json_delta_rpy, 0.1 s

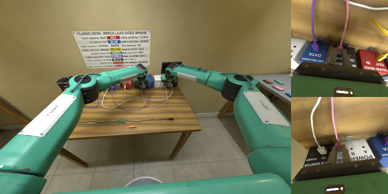R 833 -236 53, 41 0 -91, 0 100 0, 16. L 830 -18 54, 41 0 -91, 0 100 0, 16. Base. Head -4 43. Camera 136 -7 565, 73 -5 -68, -7 -100 0

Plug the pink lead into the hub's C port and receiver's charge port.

{"right": {"position": {"x": 1.9, "y": 0.0, "z": -0.3}, "grip": 0.00}, "left": {"position": {"x": 2.2, "y": -0.5, "z": -0.3}, "grip": 0.00}}
